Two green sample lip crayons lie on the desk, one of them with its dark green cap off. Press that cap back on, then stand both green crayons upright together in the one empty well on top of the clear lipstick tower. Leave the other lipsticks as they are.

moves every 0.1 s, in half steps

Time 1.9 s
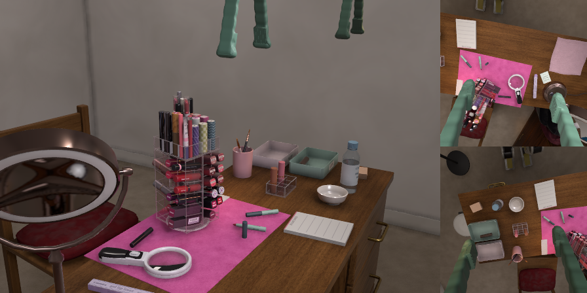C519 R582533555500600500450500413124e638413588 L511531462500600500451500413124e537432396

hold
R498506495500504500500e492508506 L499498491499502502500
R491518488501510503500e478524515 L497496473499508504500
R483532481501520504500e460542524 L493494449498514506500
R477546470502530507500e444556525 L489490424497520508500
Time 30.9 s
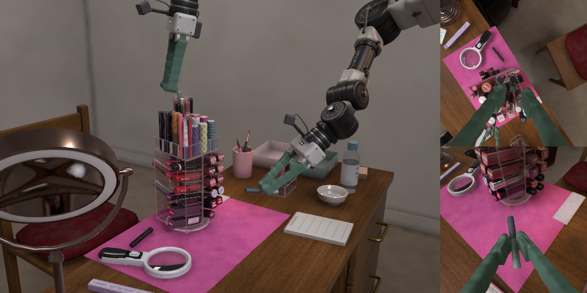C519 R529627529427566482476500597010e614529600 L471561524480598492473502596026e535471477

R487416493490502541500e546534527 L510486497502502494500
R485414495490502541500e541540517 L517482495503502492500
R483414494490502539500e536540506 L525476494504502489500
R479418493490500539500e527540497 L532474492505502485500
R476416491492500540500 L536472489505502485500
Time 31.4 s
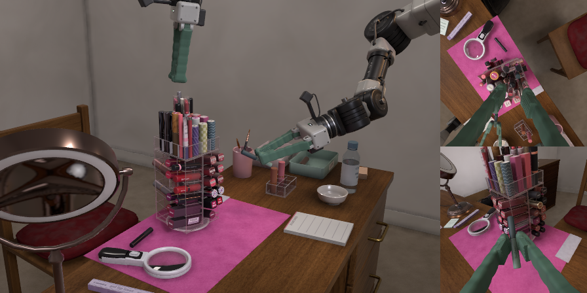C519 R525602527408533478477500597010e623537604 L478555523490599496475501597026e533466472

R472416490492502540500 L538478488503502484500
R469412487490502539500 L542478489505502485500
R466414488490502539500 L548482490506502483500e486470461
R459412485490502539500 L549480488506502483500e490466462
R455412484490502539500 L547482487504502482500e494472468
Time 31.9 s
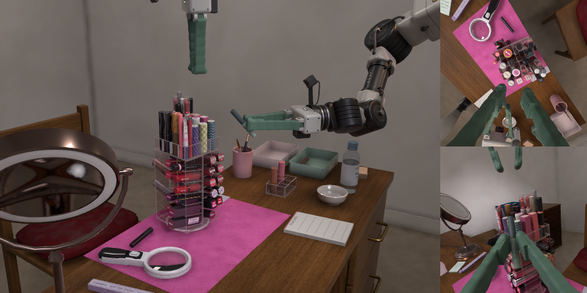C519 R516581524402502478478500598010e622542597 L488550520502600500477500597026e530458462

R450414484492500540500 L539486491505502485500e493474472
R452422485492500535500 L532496492503502486500
R457432489494500528500 L520488497
R471460492496502518500 L514498496502500494500
R484476497496502511500 L509498499501500496500
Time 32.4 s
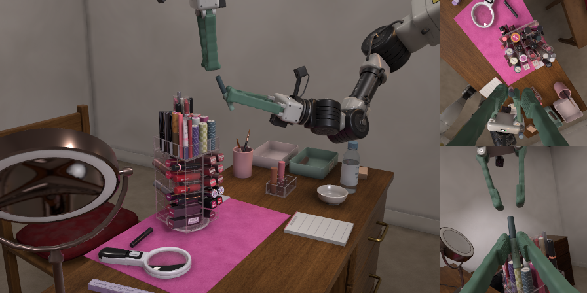C519 R504562520406472479479500598010e616545585 L496547519512599504478499598026e528454456

R492490497
R498496499499500502500
hold
hold
hold
L503508499
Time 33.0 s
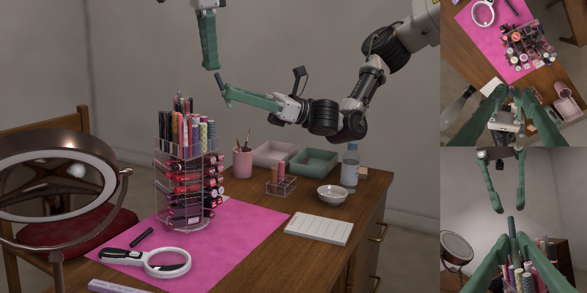C519 R504561520407471480479500598010e616546584 L496547519512599503478500598026e528454456

L504516499
L506526500
L506530502499500502500
L504524501
R500500500 L502512501
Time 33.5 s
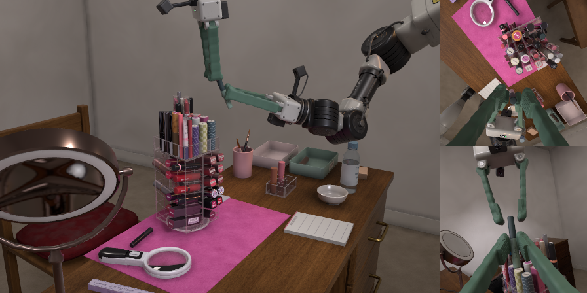C519 R504561520407471480479500598010e616546584 L498553519512599503478500597026e527457456

hold
hold
hold
L500500500500500500474
hold
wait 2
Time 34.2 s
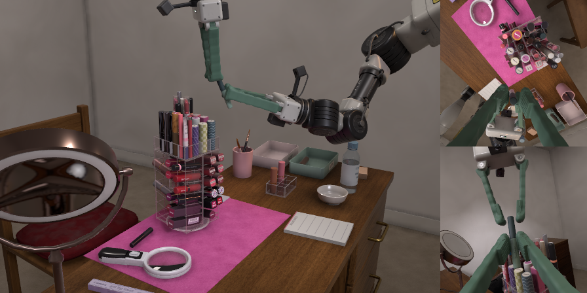C519 R504561520407471480479500598010e616546584 L498554519512599503478500597013e527458455

hold
hold
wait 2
R500500500500500500516
hold
hold
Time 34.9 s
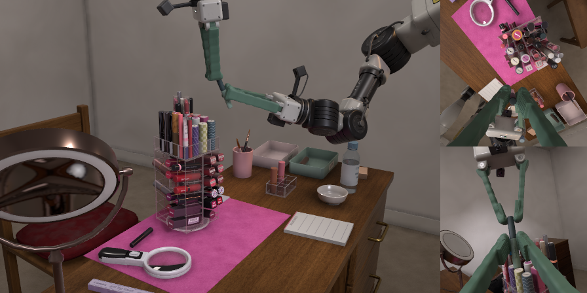C519 R504561520407471480479500598014e616546584 L498554519512599503478500597010e527458455

hold
hold
hold
R506502502e496496505 L498494499
R518506504 L494486500
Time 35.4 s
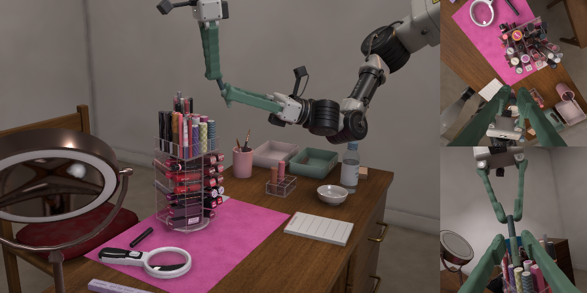C519 R505561521407471480479500598026e616546584 L497553519512599503478500598010e527457455

R535508508e520510522 L485472499498500506500
R556508516e543524534 L476456502497500514500
R572502524e562528547 L465450509494500523500
R578492530e561516556 L455454518491502531500
R577484534e556506558 L446466527492502535500
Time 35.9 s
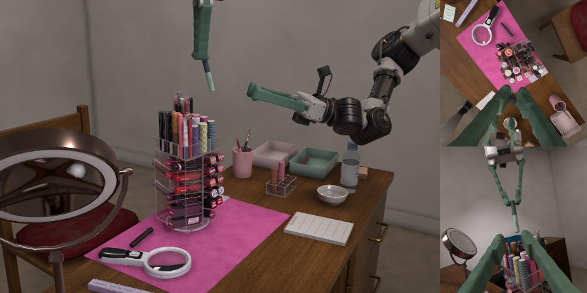C519 R522561526406471480479500598026e627550594 L489542521493600498479500598010e531451460

R573482533e561508556 L441486534492500533500
R560486528 L446500532494500530500
R540486519 L460506524494500521500
R522492510 L476506515497500514500
R510498501 L487506506
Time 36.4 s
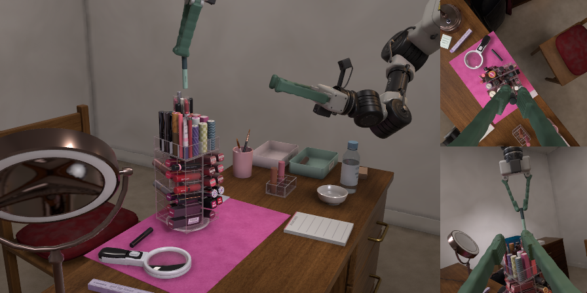C519 R534558532406471480479500598026e637550605 L478542527474596494479501598010e537453472

hold
R500500500 L498502499
hold
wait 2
L500500500
Le496508499
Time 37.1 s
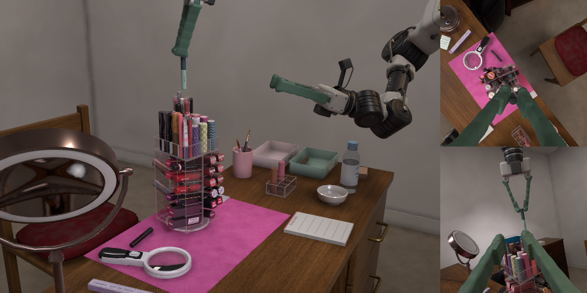C519 R534558532407471480479500598026e638550605 L478542527474596494479500598010e537453472

Le491518497
Le491520497
R500500500 Le492520497
L498500499
L487500500498500499500
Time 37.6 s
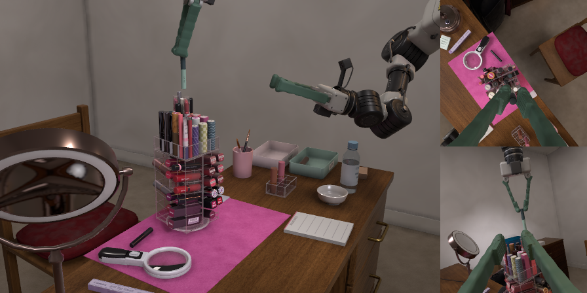C519 R534558532407471480479500598026e638550605 L477542527474596494478500598010e535457471

L476498502497500497500
L469502504498500495500
L468504506499500496500e529532551
L471504504499502497500e526520539
L476514502498502499500e518534532
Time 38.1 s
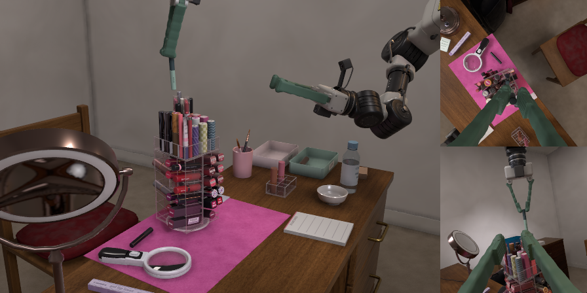C519 R534558532407471480479500598026e638550605 L470543528478597492479503598010e542464483

L489536500498500499500
L496558501
L496566501
L499574497
L503570497
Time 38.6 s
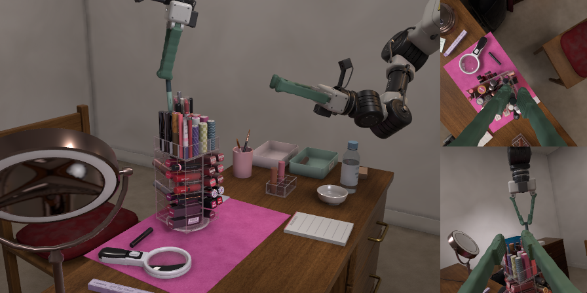C519 R534558532407471480479500598026e638550605 L469557528478597491479504598010e540474485

L503556497
L503546497
L501534498
L500528500
L500524500
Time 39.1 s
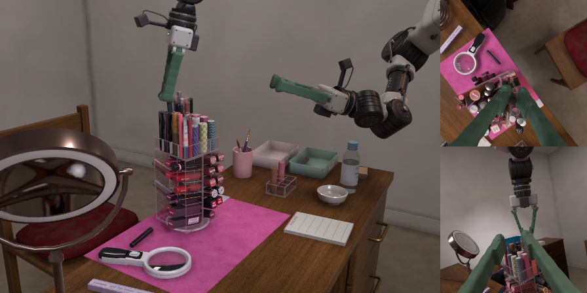C519 R534558532407471480479500598026e638550605 L469569527478597492479504598010e538479483

L500522500
L499520502
L499516502
L499510502
hold
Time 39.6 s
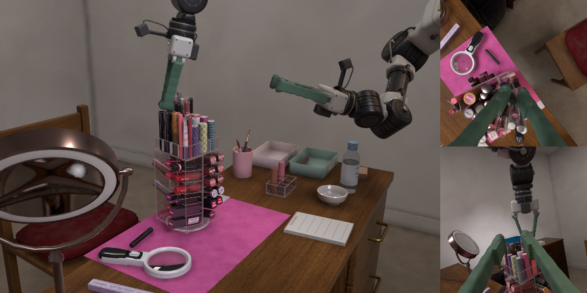C519 R534558532407471480479500598026e638550605 L469574528478597492479504598010e538483484

hold
L500500500500500500510
L500500500500500500505
hold
hold
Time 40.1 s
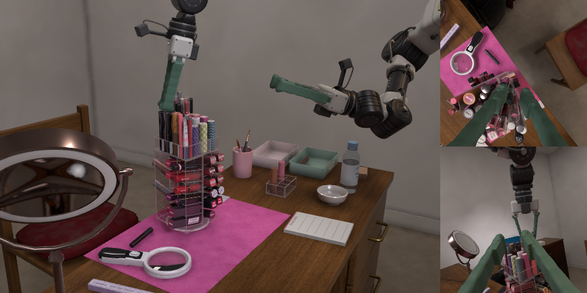C519 R534558532407471480479500598026e638550605 L469574528478597492479504598018e538483484

hold
hold
hold
L500490500
L500474500
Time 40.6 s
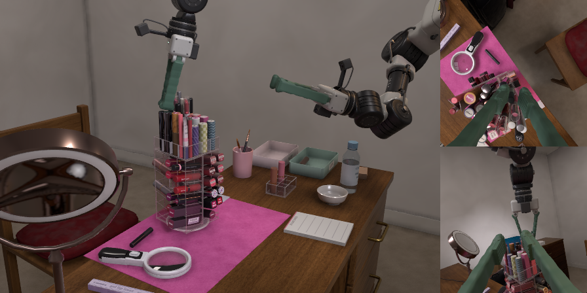C519 R534558532407471480479500598026e638550605 L469572528478597492479504598016e538482484

L502452501
L509436503500500500534
L533428510
L556428516
L576436519
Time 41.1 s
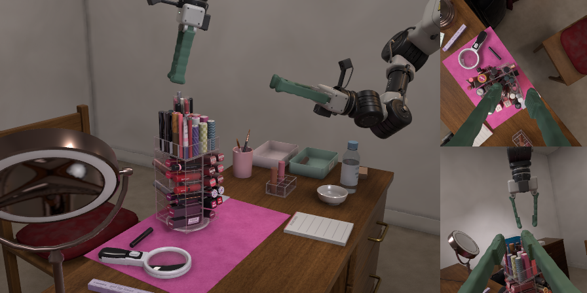C519 R534558532407471480479500598026e638550605 L477555530478597492479503598047e537468480

L586448520e504432476
L578462519
L560474515
L533488510
L511496504
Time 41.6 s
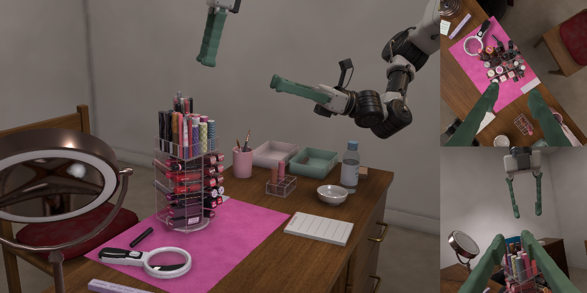C519 R534558532407471480479500598026e638550605 L493547534478597492479504598050e539457476

hold
hold
hold
hold
hold
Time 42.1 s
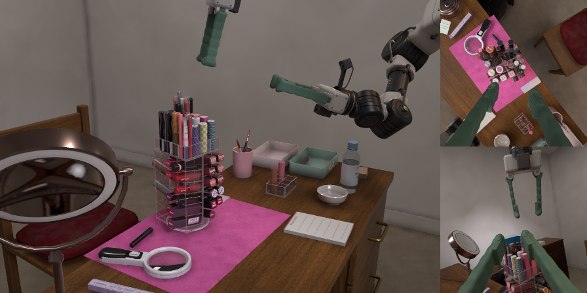C519 R534558532407471480479500598026e638550605 L493547534478597492479504598050e539457476

hold
hold
hold
hold
hold
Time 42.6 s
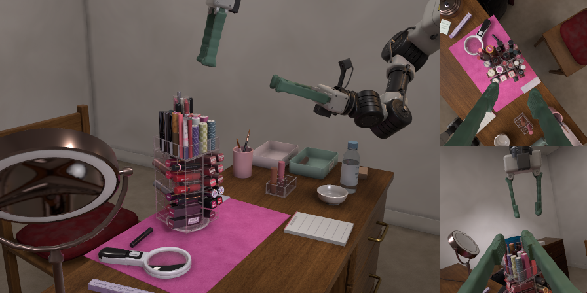C519 R534558532407471480479500598026e638550605 L493547534478597492479504598050e539457476

done
